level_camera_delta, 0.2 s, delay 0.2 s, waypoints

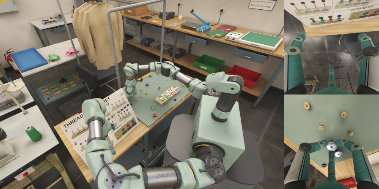R -108 806 947, 0 100 0, -26 0 -97, 26, tips 0 -20 146, 18 10 146, -19 11 146. L -204 659 403, 0 100 0, 36 0 93, 142, tips 0 82 147, 71 -41 147, -71 -41 147. Base. Camera 1664, -2 66 75, 100 3 0

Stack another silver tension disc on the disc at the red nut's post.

R606470511500502501485t500505498i493496497m508496497 L501499500500500500500 B500500500
